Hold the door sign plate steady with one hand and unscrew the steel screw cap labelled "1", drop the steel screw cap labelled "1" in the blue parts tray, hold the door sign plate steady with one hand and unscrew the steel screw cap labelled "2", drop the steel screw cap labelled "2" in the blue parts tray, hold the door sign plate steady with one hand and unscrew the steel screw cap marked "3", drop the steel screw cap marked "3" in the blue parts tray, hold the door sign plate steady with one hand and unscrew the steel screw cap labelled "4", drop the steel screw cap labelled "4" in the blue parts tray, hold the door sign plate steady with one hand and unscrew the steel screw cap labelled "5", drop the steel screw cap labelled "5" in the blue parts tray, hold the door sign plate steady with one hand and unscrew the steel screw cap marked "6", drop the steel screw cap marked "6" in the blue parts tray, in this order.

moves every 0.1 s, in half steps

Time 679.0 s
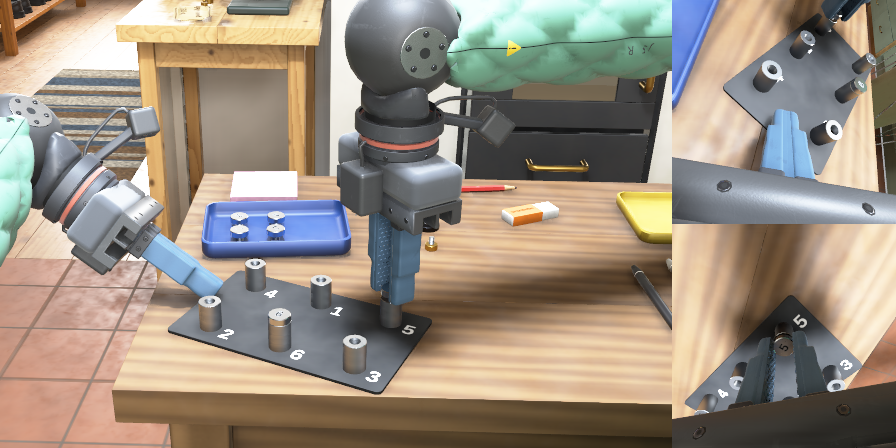C525 R513593410500600500562500422018e635539443 L475598418580558487504472404000e434584302

R503500501500382500500
R503500501500384500500
R503500501500386500500e494496501
R503500501500384500500
R503500501500384500500
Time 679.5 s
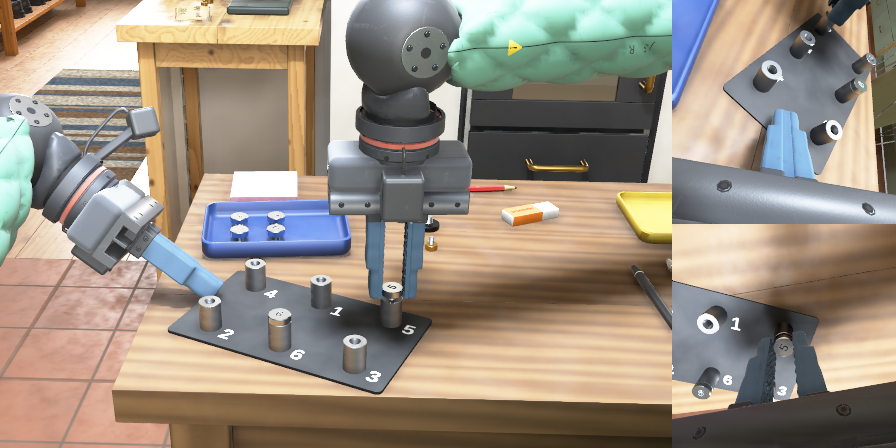C525 R513593410500600500600500505018e636539443 L475598418580558487504472404000e435584302

R503500501500386500500e492498502
R503500501500386500500
R502500499500386500500e495496503
R503500501500386500500
R502500499500394500514
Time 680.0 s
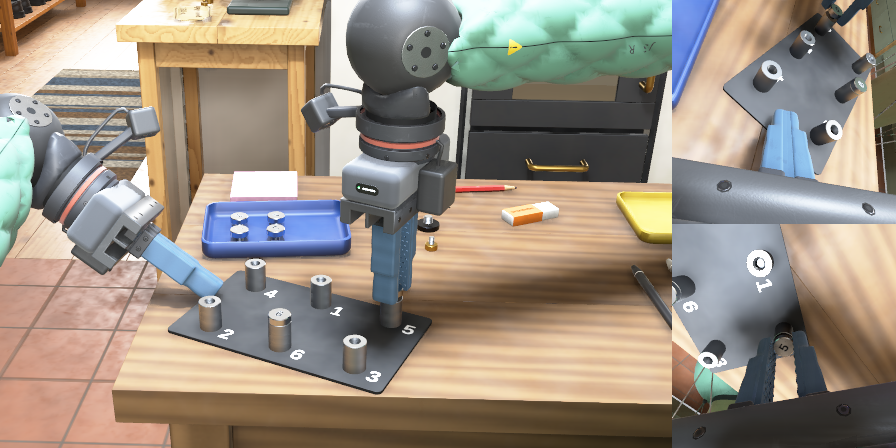C525 R514593411500600500537500593018e636539442 L475598418580558486504472404000e434584302

R502500499500432500512
hold
R503500501500496500500
R503502501500508500500e494492501
R503502501500546500500e494494501
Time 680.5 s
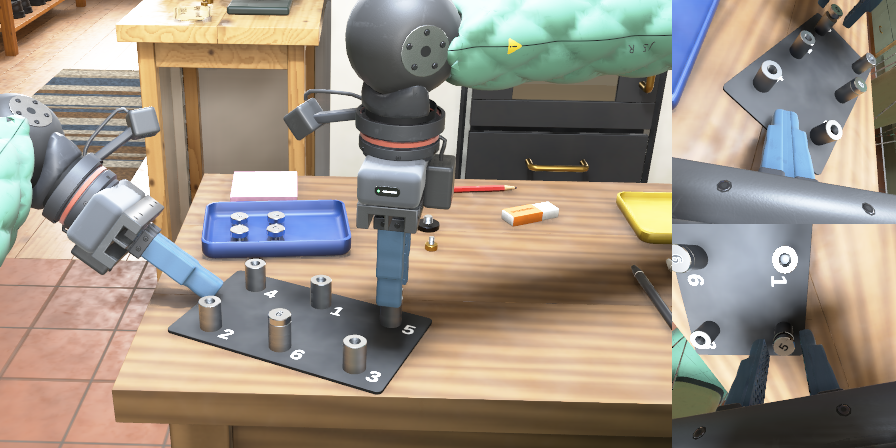C525 R514593411500600500519500598030e636539443 L475598418580558486504472404000e434584302

R502502499500588500500
R502502499500612500500e492500502
R503502501500616500500
R503502501500616500500e496496502
R503502501500616500500
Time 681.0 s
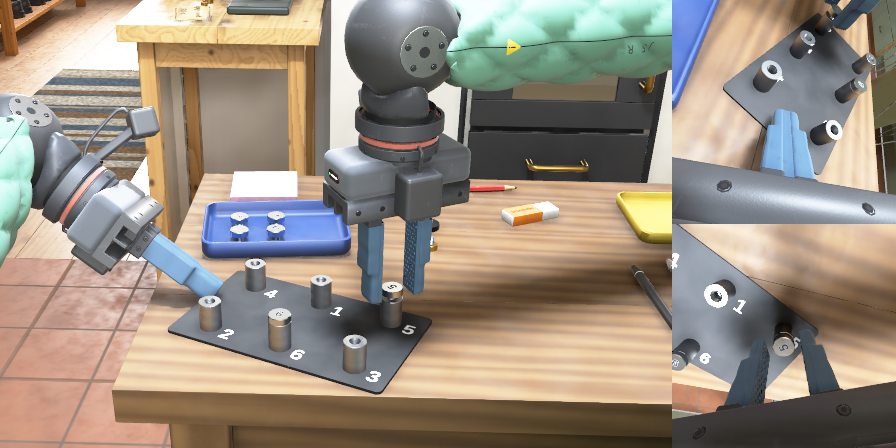C525 R514593411500600500594500534030e635539443 L475598418580558486504472404000e434584302

R500500500501614502500e496496502
R502502499501614502500
R503502501500616500500e496496502
R503502501500614500500
R503500501500616500500
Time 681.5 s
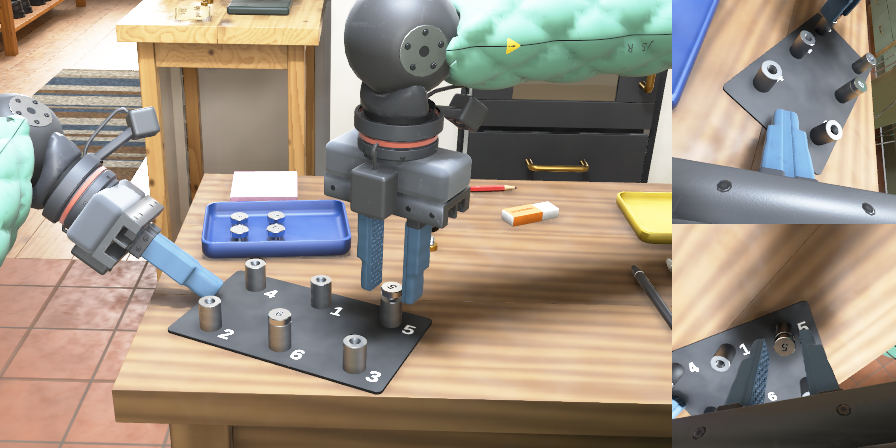C525 R513593411500600500578500437030e635538443 L475598418580558487504472404000e435584302

R502502499500616500500e496498502
R503502501501618502500
R503500501501616502500e496494502
R503502501500614500500
R502500499500616500500
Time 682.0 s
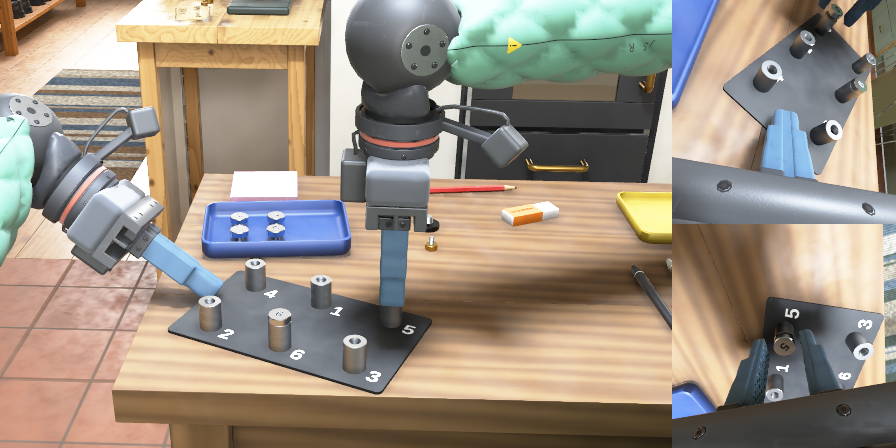C525 R513593411500600500484500401030e636538443 L475598418580558487504472404000e435584302

R502502499500618500500e494496501 Le496500497
R503502501500616500500
R503502501500616500500
R503502501500616500500e496498500 Le496500497
R502502499501614502500
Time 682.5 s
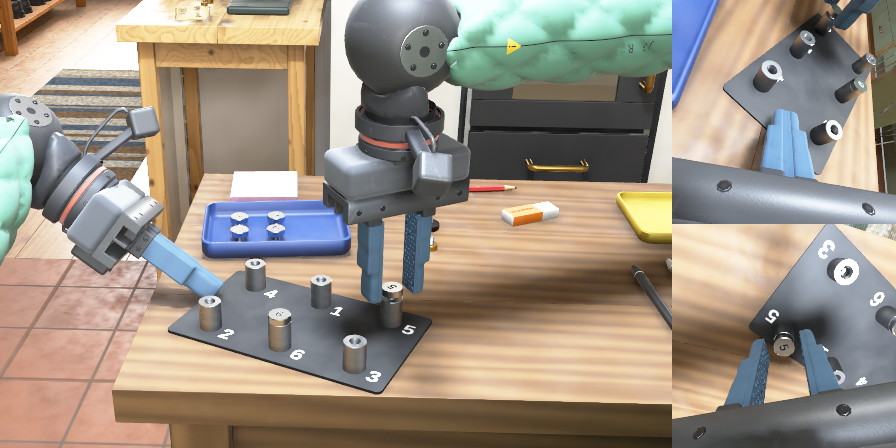C525 R513593411500600500406500465030e635539443 L475598418580558486504472404000e434584302

R502500499500616500500
R503502501500616500500e494498501
R503502501500616500500 Le504508498
R502502499500614500500
R502502499500606500500e494496501 Le501508497
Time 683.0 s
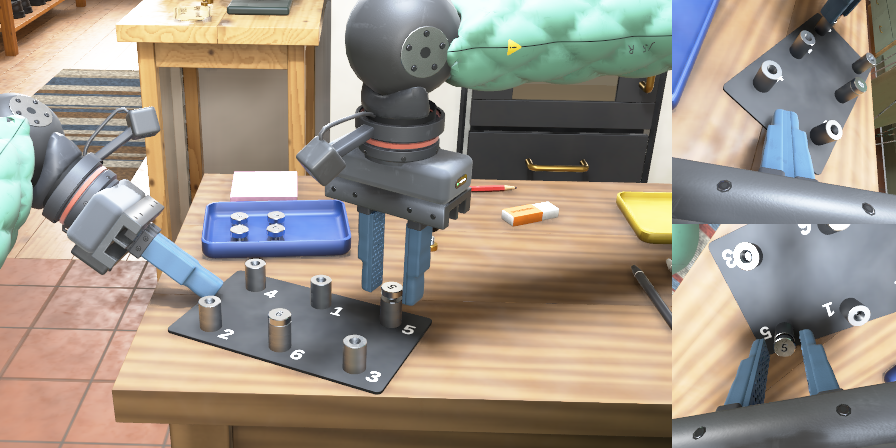C525 R513593410500600500422500562030e635539443 L475598418580558486504472404000e435585302

R503500501500568500500
R503500501500528500500
hold
hold
R503502501500498500471
hold
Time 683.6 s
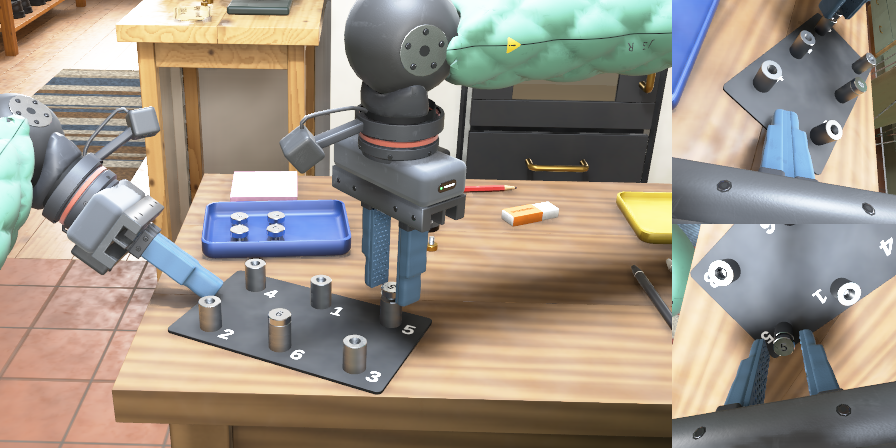C525 R513593411500600500437500578030e635538443 L475598418580558486504472404000e435585302

hold
R502502499
hold
hold
R502502499500492500500
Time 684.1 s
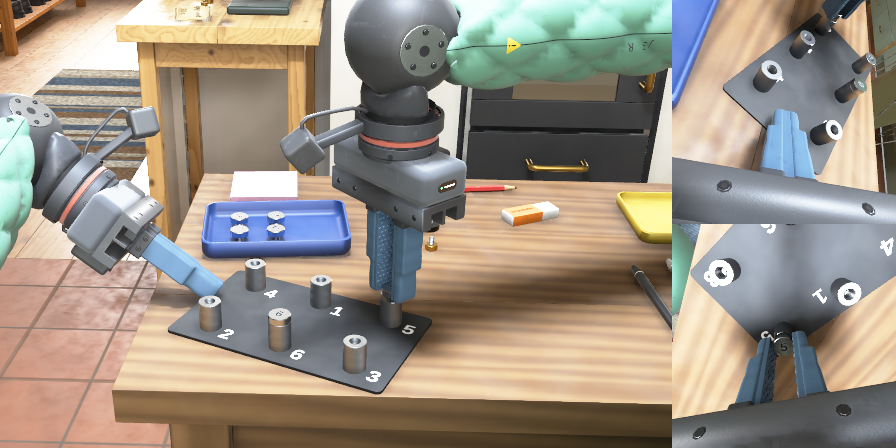C525 R514593411500600500437500577018e635538443 L475598418580558486504472404000e435585302

R502502499498454501500
R502502499498412501500
R502502499500388500500e493496499
R502502499500384500500
R502502499500386500500
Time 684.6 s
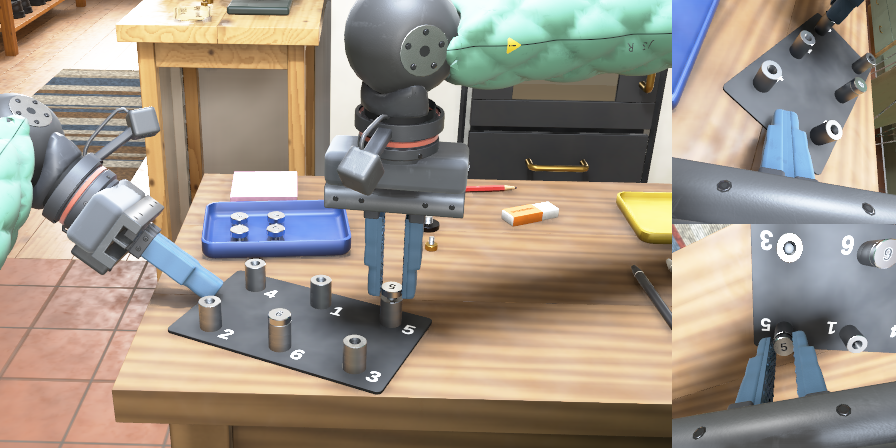C525 R513593411500600500401500515018e635538443 L475598418580558486504472404000e435585302

R502502499498384501500e496500502
R502502499498386501500
R502502499500384500500
R502502499500384500500e495498503
R502502499500382500500
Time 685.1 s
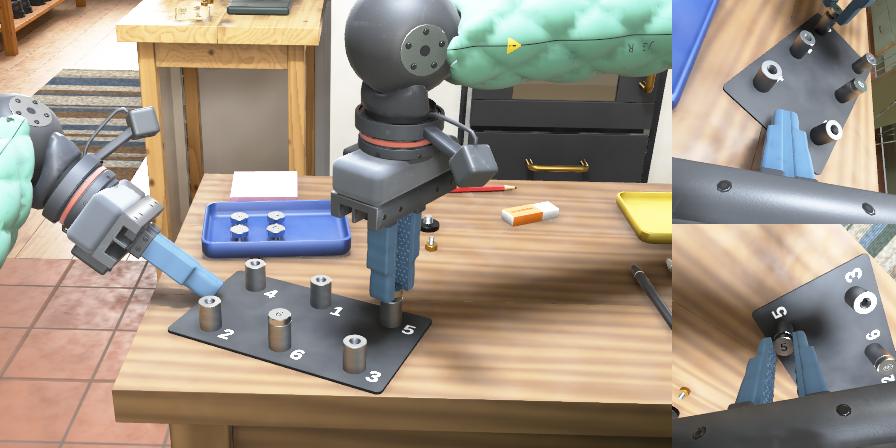C525 R513593411500600500437500423018e635539443 L475598418580558486504472404000e435585302

R502502499500382500500
R503502501500384500500e496498502
R503502501500386500500
R503502501500384500500e495496503
R503502501500384500500
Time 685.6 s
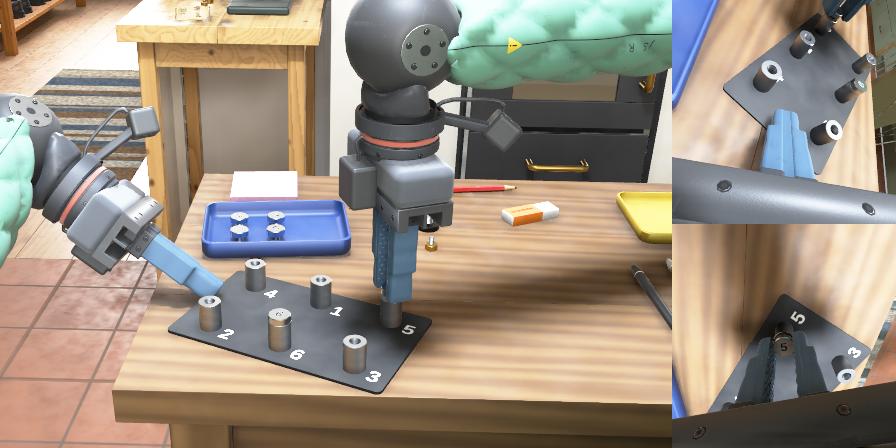C525 R513593411500600500545500411018e635538443 L475598418580558487504472404000e435585302

R503502501500384500500
R503502501500384500500e494498501
R502502499500386500500
R502502499500386500500e494496501
R502502499500384500500
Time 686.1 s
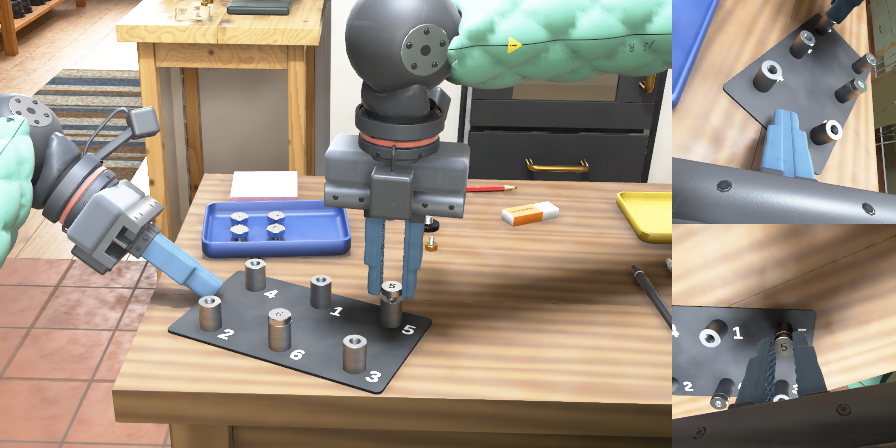C525 R513592411500600500600500494018e635539443 L475598418580558486504472404000e435585302

R503502501500384500500
R503502501500386500500e494498501
R503502501500384500500
R503502501500382500500
R503502501500386500500e492496502
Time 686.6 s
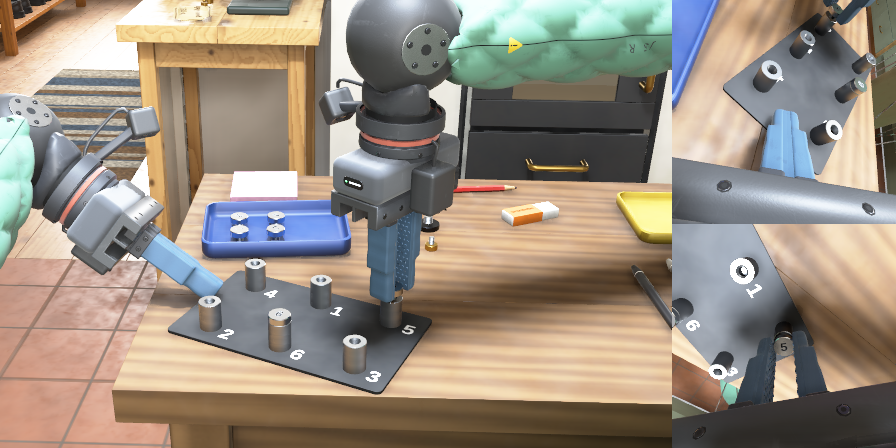C525 R513592411500600500555500583018e636539442 L475598418580558486504472404000e435585302

R502502499500392500515
R502502499500430500512
hold
R503502501500496500500
R503500501500508500500
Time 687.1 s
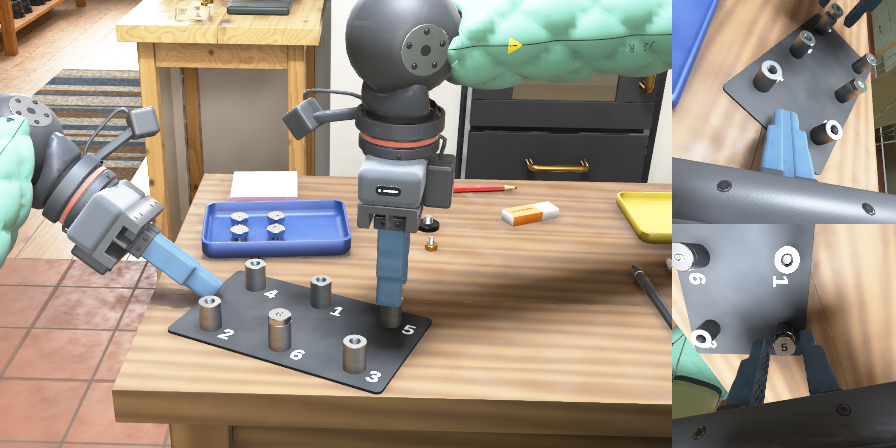C525 R514593410500600500518500598030e636539443 L475598418580558486504472404000e435585302

R503500501500546500500
R503502501500588500500e494496501
R502502499500610500500
R502502499500614500500e494494501 Le496502497
R503502501500616500500
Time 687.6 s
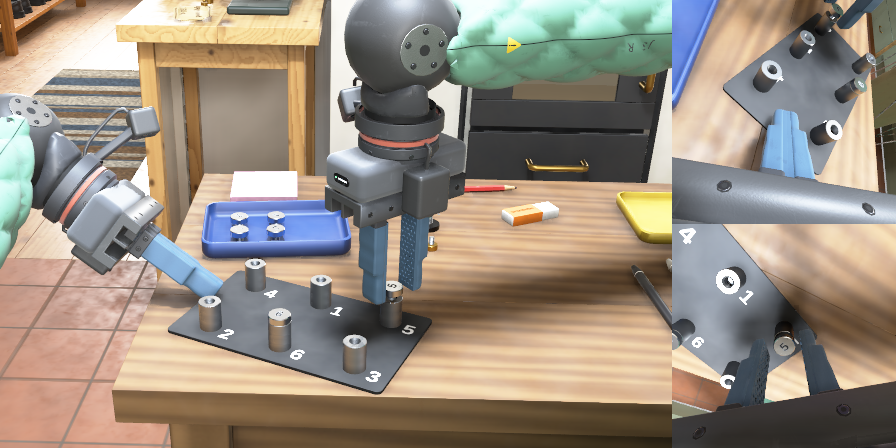C525 R513593410500600500584500553030e635538443 L475598418580558486504472404000e435585302

R503502501501616502500
R503502501501616502500e497498499
R502502499500614500500
R503502501498616501500
R502502499498616501500e496498502
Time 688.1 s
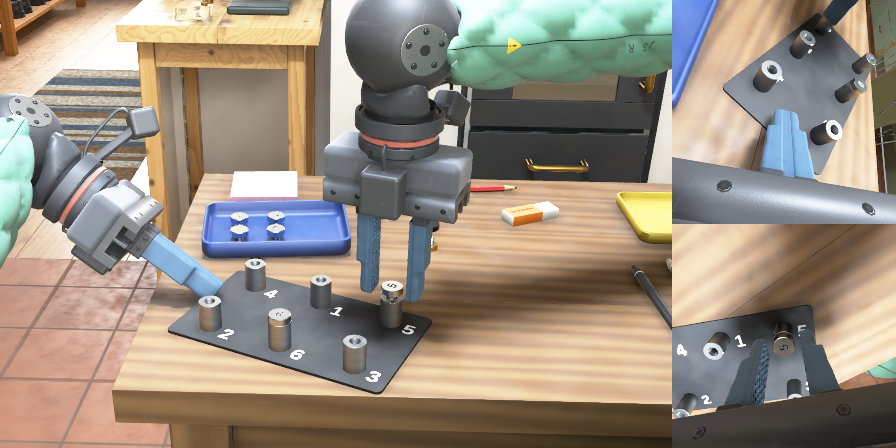C525 R514593411500600500588500453030e636539443 L475598418580558486504472404000e435585302

R503502501500616500500
R501500502500616500500
R503504501500616500500e494498501
R503500501500614500500
R502500499500616500500
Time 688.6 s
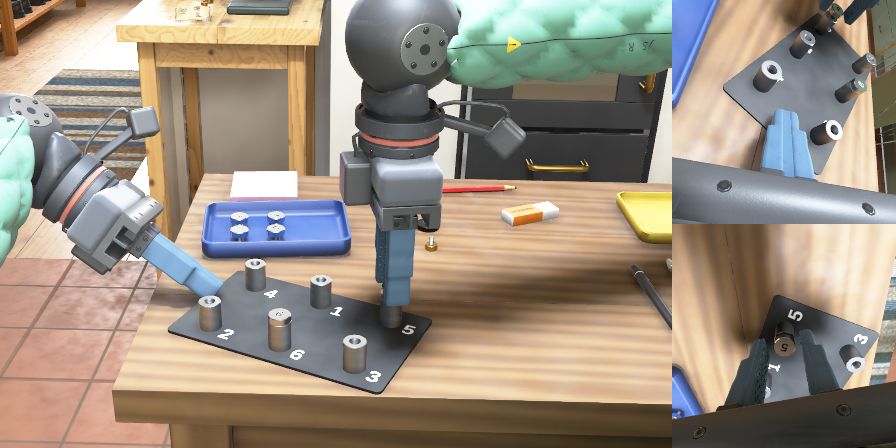C525 R513592411500600500505500400030e636538443 L475598418580558486504472404000e435584302

R502502499500618500500e494496501 Le496502497
R502502499500618500500
R503502501500614500500
R503504501500614500500e494498501
R503502501500616500500
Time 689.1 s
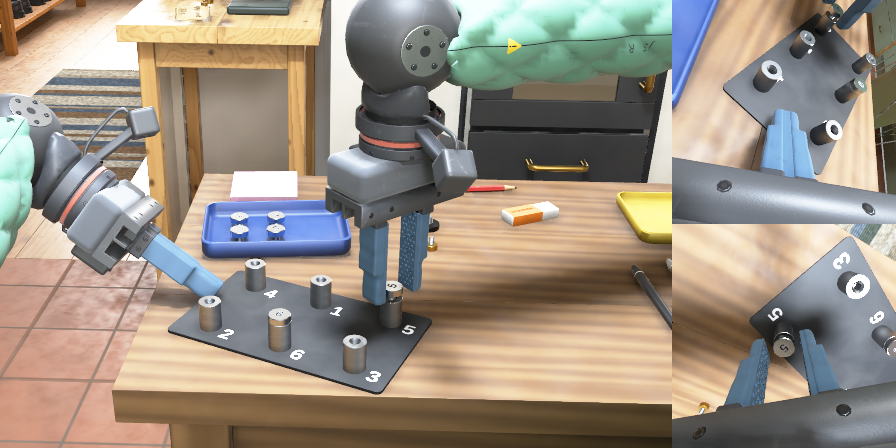C525 R513593411500600500416500445030e636539442 L475598418580558486504472404000e435584302

R502500499500614500500
R503502501500618500500e492498502
R503502501500616500500
R503502501500616500500e494494501
R502502499500618500500
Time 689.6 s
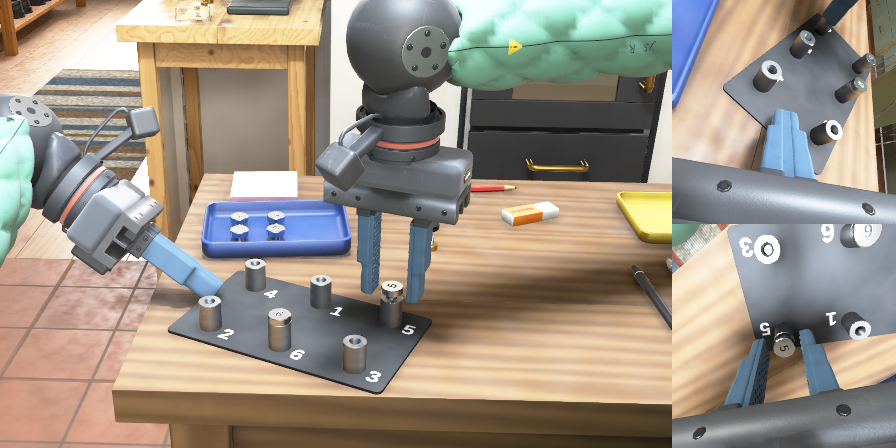C525 R513593411500600500411500546030e636538442 L475598418580558486504472404000e435584302

R502500499500608500500
R503502501500568500500
R503502501500528500500
hold
hold
R503502501500500500471
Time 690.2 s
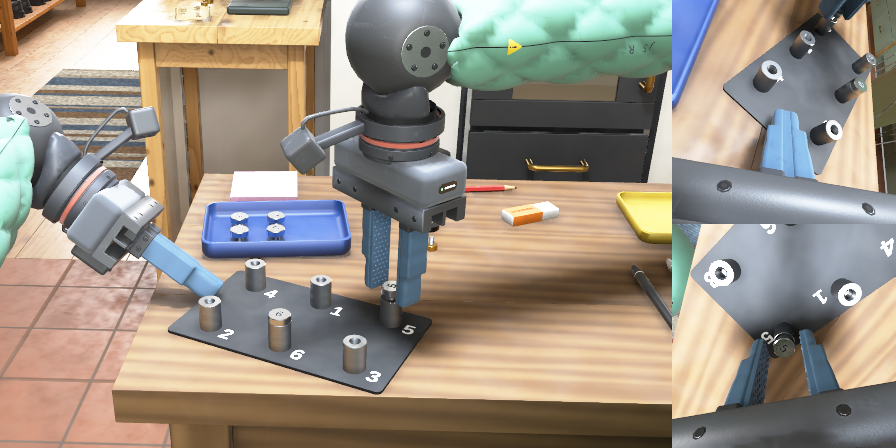C525 R513593410500600500437500577030e636539443 L475598418580558486504472404000e435584302

hold
hold
hold
R502500499500492500500
R502500499500456500500e494492501 Le496500497
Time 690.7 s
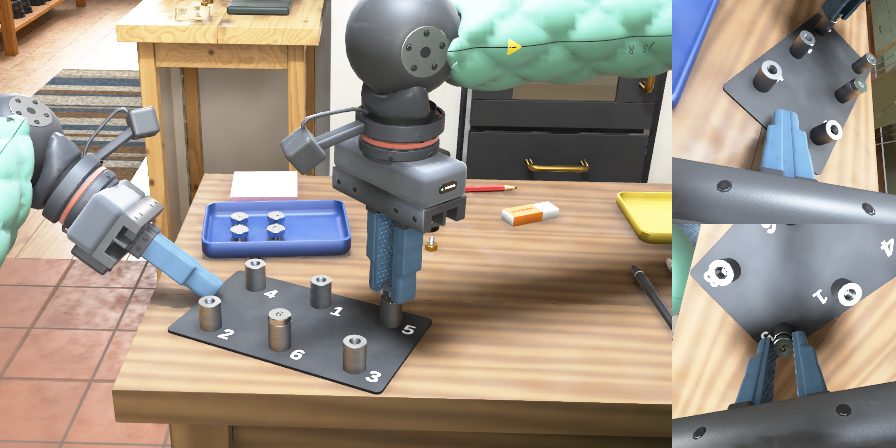C525 R513593411500600500435500576018e636539443 L475598418580558486504472404000e435584302

R502500499500416500500
R502500499500394500500
R503500501500390500500e495498503
R503500501500390500500
R502500499500388500500
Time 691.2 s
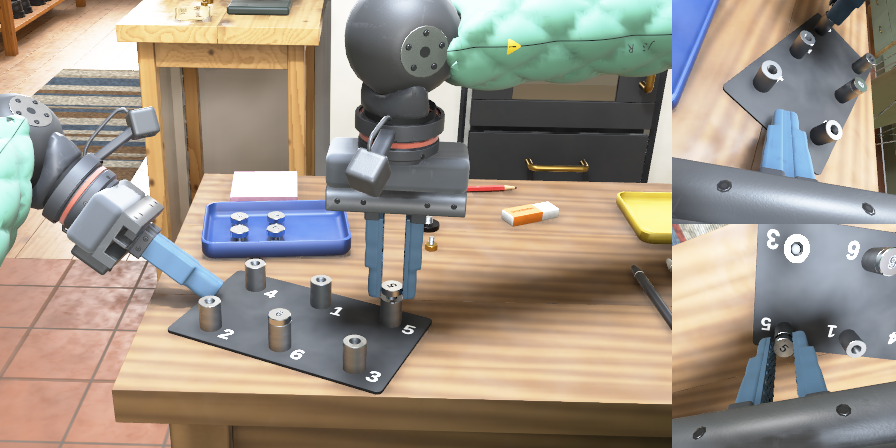C525 R513593411500600500400500508018e635538443 L475598418580558486504472404000e434584302

R502500499500392500500e496496500 Le497500499
R502500499500392500500
R503500501500390500500
R503500501500390500500e495498503
R503500501500392500500 Le502508499
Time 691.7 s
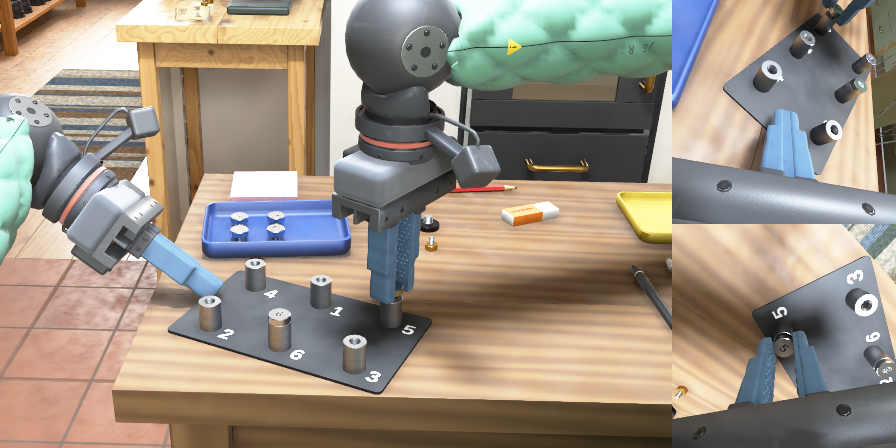C525 R513593411500600500438500421018e636539443 L475598418580558486504472404000e434584302

R503500501500390500500
R503500501500390500500e494498501
R503500501500390500500
R503500501500390500500e494494501
R502500499500390500500
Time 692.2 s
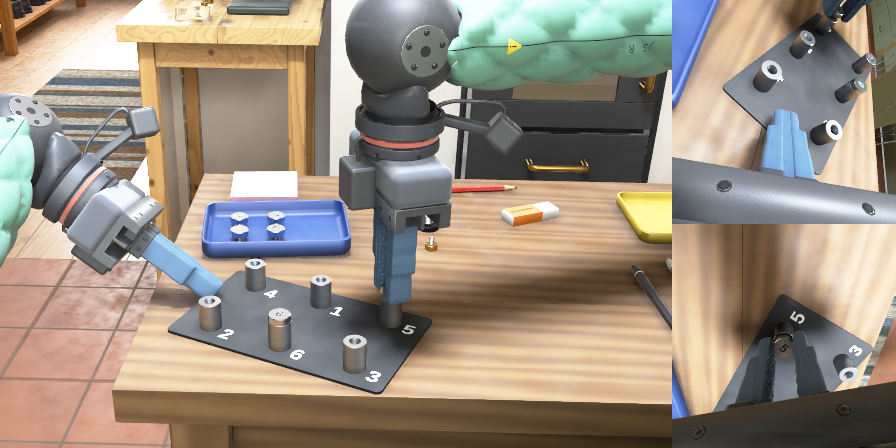C525 R513593411500600500541500409018e636539443 L475598418580558486504472404000e435584302

R503500501500388500500
R503500501500390500500e494498501
R503500501500390500500
R503500501500392500500
R503500501500390500500e494496501
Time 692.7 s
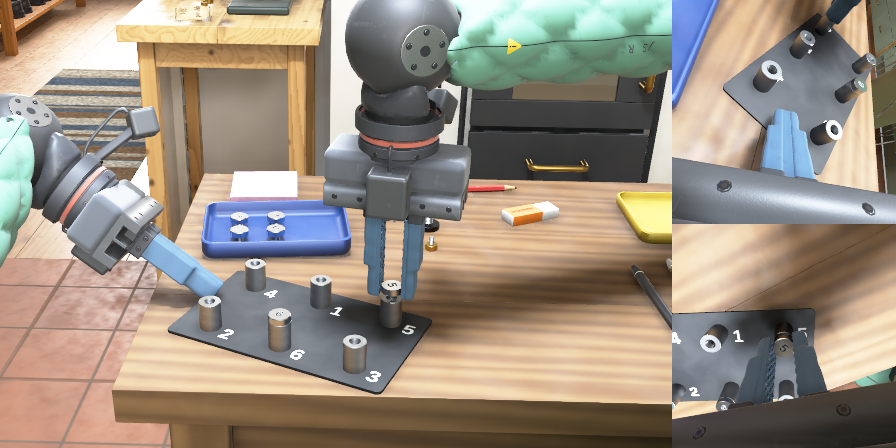C525 R513593411500600500599500486018e636539443 L475598418580558487504472404000e435584302

R503500501500390500500
R502500499500390500500
R502500499500388500500e494496501 Le497500499
R502500499500388500500
R503500501500398500500
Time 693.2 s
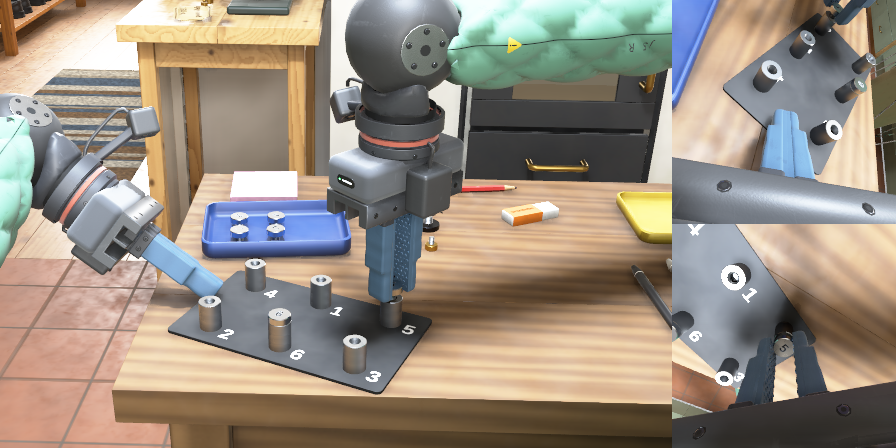C525 R513592410500600500566500575018e635538443 L475598418580558486504472404000e435584302

R503498501500434500500
R503494501
R502490499
R502490499
R503492501
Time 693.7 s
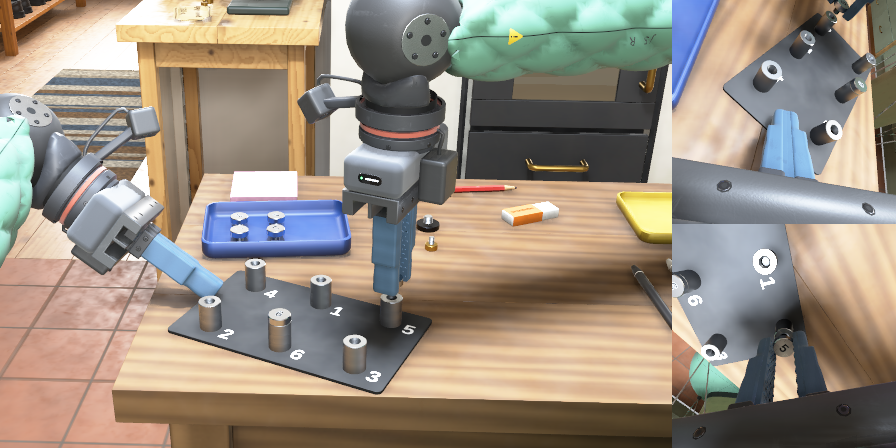C525 R513591410500600500542500591018e635538443 L475598418580558486504472404000e435584302

R503498501
hold
hold
hold
R497490508500524500500e494488501
R492478520500552500500e489482501
